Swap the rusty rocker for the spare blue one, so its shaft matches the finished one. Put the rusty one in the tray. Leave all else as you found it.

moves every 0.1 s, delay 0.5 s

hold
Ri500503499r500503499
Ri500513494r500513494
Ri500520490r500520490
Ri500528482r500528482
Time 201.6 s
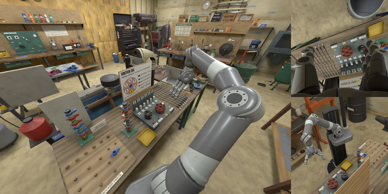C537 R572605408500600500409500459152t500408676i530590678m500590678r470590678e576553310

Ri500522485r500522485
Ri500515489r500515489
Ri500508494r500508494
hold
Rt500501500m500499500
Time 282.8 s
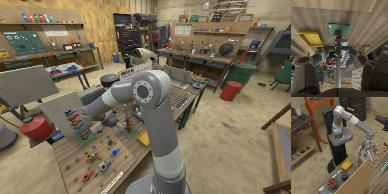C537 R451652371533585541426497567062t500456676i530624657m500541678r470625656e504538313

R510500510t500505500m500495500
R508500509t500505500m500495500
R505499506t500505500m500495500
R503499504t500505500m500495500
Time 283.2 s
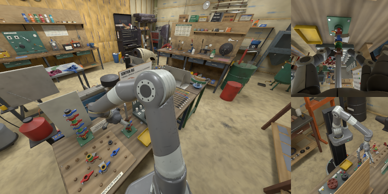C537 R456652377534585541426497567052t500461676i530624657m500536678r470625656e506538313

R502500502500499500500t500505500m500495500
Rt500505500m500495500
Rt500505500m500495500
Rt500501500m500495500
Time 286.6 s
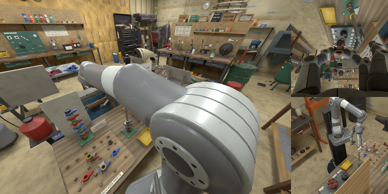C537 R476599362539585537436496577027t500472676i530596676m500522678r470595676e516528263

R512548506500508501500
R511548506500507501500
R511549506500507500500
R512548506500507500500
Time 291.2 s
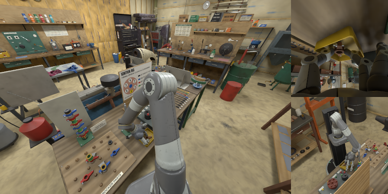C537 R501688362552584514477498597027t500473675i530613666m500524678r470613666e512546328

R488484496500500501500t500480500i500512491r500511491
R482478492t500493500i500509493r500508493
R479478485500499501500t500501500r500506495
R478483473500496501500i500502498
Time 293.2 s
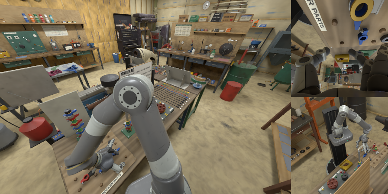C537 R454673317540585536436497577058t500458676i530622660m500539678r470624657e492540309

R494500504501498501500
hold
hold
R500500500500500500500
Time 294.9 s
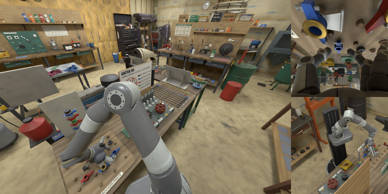C537 R439682330534585541427497568047t500463676i530621660m500533678r470624657e480551319

Rt500505500m500495500
Rt500499500m500495500
Rt500501500m500497499
R500500500t500504499i500502498m500493498r500497503
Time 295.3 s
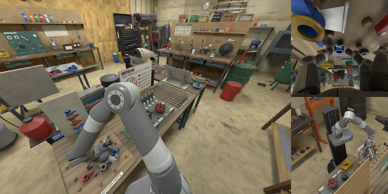C537 R441685331534585541427497568037t500468676i530621660m500528678r470624657e479552320

Rt500508498i500497502m500490496r500493506
Rt500508497i500494505m500489496r500493506
Rt500509497i500493505m500488496r500492506
Ri500495504r500492506
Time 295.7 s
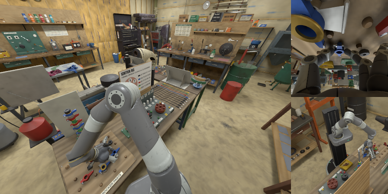C537 R441686332534585541427497568029t500472676i530621660m500524679r470624657e479552321

R500497500t500508498i500496503r500492506
R500493500500499500500i500494504r500492505
R500486500i500497502r500492505
R501479500r500492505
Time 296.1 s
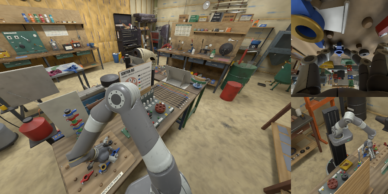C537 R441686332534585541427497568027t500472676i530615665m500523678r470619662e479552321

R501469501i500499501r500492505
R502460504i500498501r500492504
R504455509
R505454513e529479479
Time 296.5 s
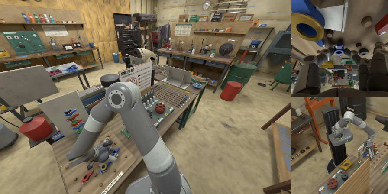C537 R441684332534585541426497567027t500472676i530608670m500523678r470609669e481550319

R506453516i500498501r500496501
R507452517i500497502
R507452517
R507452518
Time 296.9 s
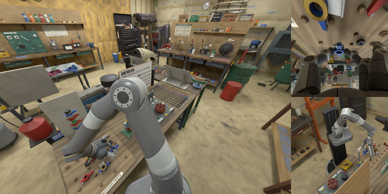C537 R441671332533585541426497567027t500472676i530607671m500523678r470601674e488543313

R507453518
R508453518i500501499
R508453518
R508453520
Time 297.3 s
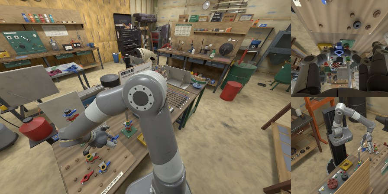C537 R444648340533585541426497567027t500472676i530604673m500523678r470595676e504533298

R509456524i500498501
R511460528
R514467534
R516474539
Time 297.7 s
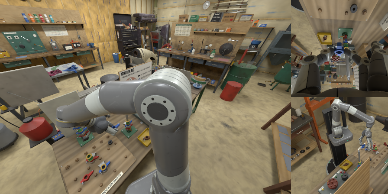C537 R448627348533585541426497567027t500472676i530603673m500523678r470594676e510529286

R517486543
R517496543
R513502533
R509503521
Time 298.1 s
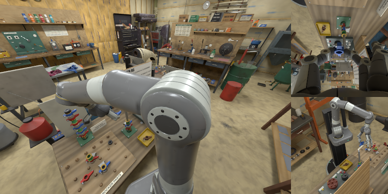C537 R451610357533585541426497567027t500472676i530602673m500523678r470594676e512528282

R504502510
hold
hold
hold
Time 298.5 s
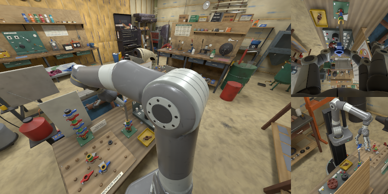C537 R459603376534585541426497567027t500472676i530601674m500523678r470594676e513529288

R500505499
R500511500
R500513500500501499500
R500512500
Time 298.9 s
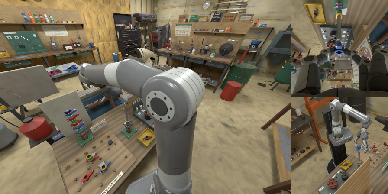C537 R461604382534585541426497567027t500472676i530601674m500523678r470594676e513530291

R500510500500500500500
R500508499
R500506499
R500507500e502501504
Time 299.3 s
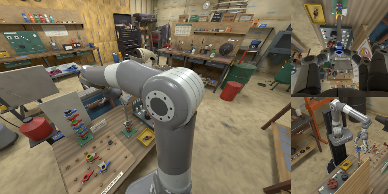C537 R461606382534585541426497567027t500472676i530601674m500523678r470594676e513530291

R500513500e502501506
R500520500e500502508
R500529500
R501537500
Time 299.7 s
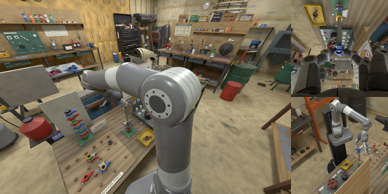C537 R461611382535584541426497568027t500472676i530601674m500523678r470594676e512530293

R500541500
R500542500
R500542500
R500540500
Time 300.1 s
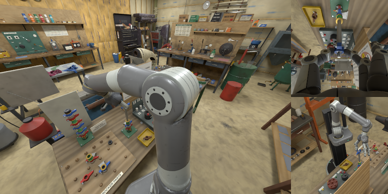C537 R461619382535584541427497568027t500472676i530601674m500523678r470594676e512531297

R500532500
R500524500
R500516500
R500511500e501503508
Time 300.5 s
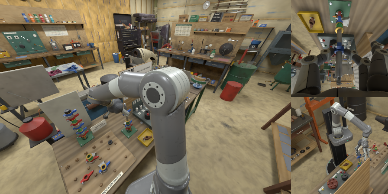C537 R461637381535584541427498568027t500472676i530601674m500523678r470594676e510534306

R500504500
R501501500
hold
hold
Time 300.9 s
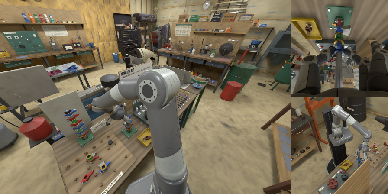C537 R461650381535584541427498568027t500472676i530601674m500523678r470594676e507537312

Rt500504499i500499500m500494499
Rt500500499i500499500m500499500
Rt500498500i500501500m500501500
Rt500497500i500501500m500503500
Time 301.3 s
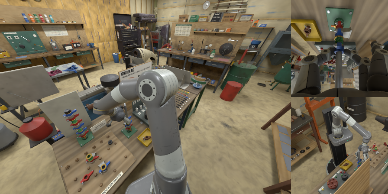C537 R461652382535584541426497568027t500472676i530600674m500523678r470594676e508538313

Rt500496500m500504499
R499500498t500492500i500506496m500510500r500509496
R493499492t500484500i500512492m500517500r500519490
R486498485t500478500i500513491m500523500r500518490
R482500476500501500500t500479500i500514490m500522500r500516490
R482504470500502500500i500513490r500513490
R485510463500503500500i500510492r500511492
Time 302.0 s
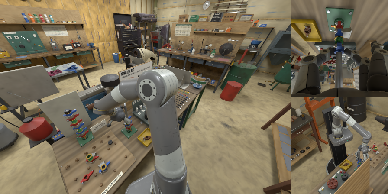C537 R461652382535584541426497568033t500470676i530601674m500526678r470594676e508538313

R487516458500504500500r500508494
R485518456499505500500
R480518458499506500500e480510510
R475517461500506500500i500501499e475514513
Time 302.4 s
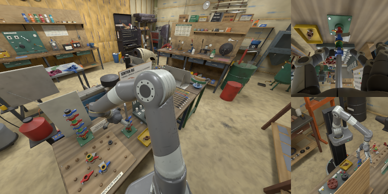C537 R456652375535584541427497568073t500451676i530614665m500547678r470613666e505538312

R471517464499506500500
R466515466499506500500
R462514470499506500500
R460513474500505500500
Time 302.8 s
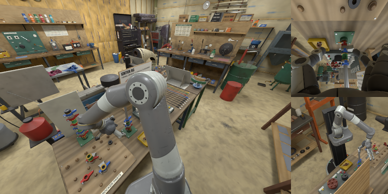C537 R449658357537584539431497572087t500444676i530624658m500554678r470624658e499539312

R458512476500505501500
R457511477499505501500e464527502
R457510478499505500500e464529499
R458510479500505500500e465528494
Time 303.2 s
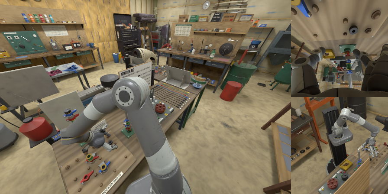C537 R436666340541584535438497579087t500444676i530625657m500554678r470624657e486546317

R461510481500504501500
R472507487500503501500
R483504492500502501500
R491502495
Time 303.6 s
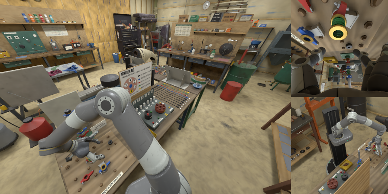C537 R417671329543585531445498584088t500444676i530625657m500554678r470624657e469558318

R496501497
R498500499500500500500
hold
R499500500
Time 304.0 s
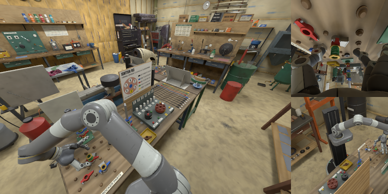C537 R400675321546585527452498587088t500443676i530625657m500554678r470624657e454570314

hold
hold
hold
R504505502t500505500m500495500
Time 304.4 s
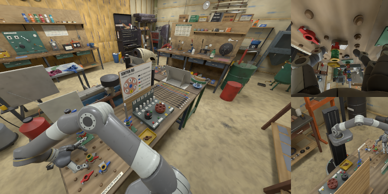C537 R398676320546585527452498588088t500443676i530625657m500554678r470624657e453571313

R507510504
R509513505t500505500m500495500
R509514505t500505500m500495500
R509513505t500505500m500495500
R508512505t500505500m500495500
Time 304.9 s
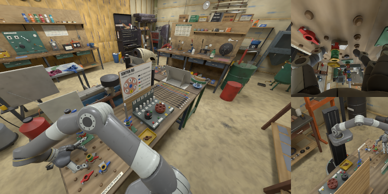C537 R398676320546585527452498588087t500444676i530625657m500554678r470624657e453571313

R506510503t500505500m500495500
R504507502t500505500m500495500
R503503501500499500500t500505500m500495500
Rt500505500m500495500
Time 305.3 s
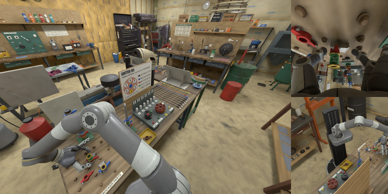C537 R402682322546585527452498588076t500449676i530625657m500548678r470624657e453572316

Rt500505500m500495500
Rt500505500m500495500
Rt500503500i500499501
Rt500507499i500494505m500488498r500497502
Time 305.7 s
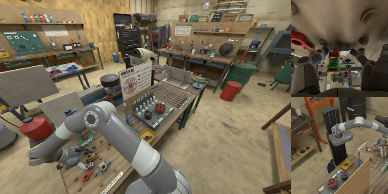C537 R404686323546585527452498588065t500454676i530625657m500543678r470624657e454573318

Rt500513497i500493506m500480495r500493506
Rt500514497i500493506m500479494r500493506
Rt500515497i500492506m500478495r500492506
Rt500515497i500492506r500492506
R500497500i500492506r500492506e502500503
R500493500i500492505r500492505
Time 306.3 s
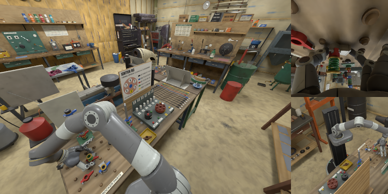C537 R404686323545585528451498587059t500457676i530624658m500539678r470624658e454573318

R500486500i500492505r500492505
R500478500
R502466502500499500500i500493504r500493504
R505458505500498500500
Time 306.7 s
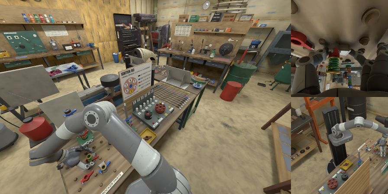C537 R404686323545585528451498587056t500458676i530614666m500538678r470614665e454573318

R511454511500497500500e524473495
R516454517500495500500i500496502r500496502e529472497
R519453521500494500500
R520453522500494499500
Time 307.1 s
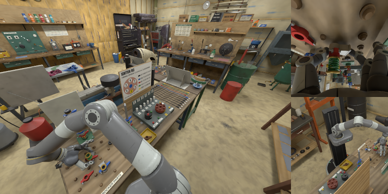C537 R404680323545585528451498587056t500458676i530605671m500538678r470606671e456570317

R520454522500494499500i500498501r500498501
R520455522500493499500
R521454522500493499500
R521454522500494499500
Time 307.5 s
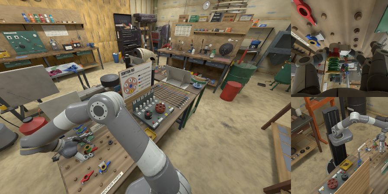C537 R409661328543585530447497584056t500458676i530600674m500538678r470600674e467557315

R521455523500494499500
R522457525501493500500e529484485
R525460528501493500500e529486484
R528464530500493499500
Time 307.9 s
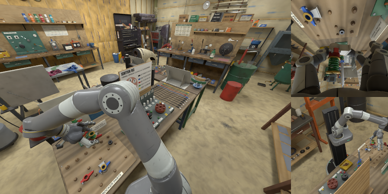C537 R419638339539585535437497577056t500458676i530597676m500538678r470597676e485542307

R529469532500493499500
R531474535501493500500
R534481538500493500500
R535486539500493499500
